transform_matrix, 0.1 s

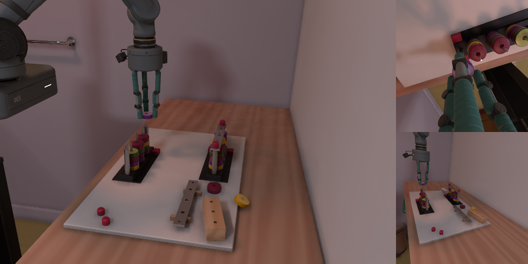R 405 222 150, 1 2 -100, 42 -91 -1, 36. Base. Camera 722 -754 504, -15 91 -38, 98 17 3
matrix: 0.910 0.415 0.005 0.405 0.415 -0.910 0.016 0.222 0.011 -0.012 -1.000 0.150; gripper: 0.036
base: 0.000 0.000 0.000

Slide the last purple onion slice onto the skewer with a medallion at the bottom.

matrix: 0.879 0.477 0.000 0.415 0.477 -0.879 0.006 0.190 0.003 -0.005 -1.000 0.154; gripper: 0.031
